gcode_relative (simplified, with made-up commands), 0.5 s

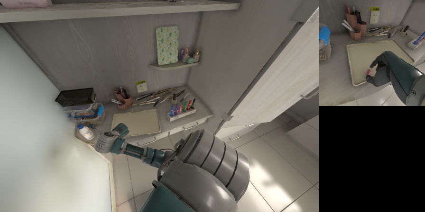R 511 -178 42, 42 4 -91, 11 -99 1, 14, tips 15 26 124, 15 67 126, 6 43 74, -10 40 66, -21 39 59. Base. Head -53 47. Camera 100 -66 658, 41 -54 -74, -80 -60 0

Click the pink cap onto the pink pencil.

G91 G1 X2.3 Y-0.1 Z-7.8 A0.0 B0.0 C0.0 S0.0
M100 (thumb) 0.2 8.1 0.2
M100 (index) 1.3 -9.4 0.2
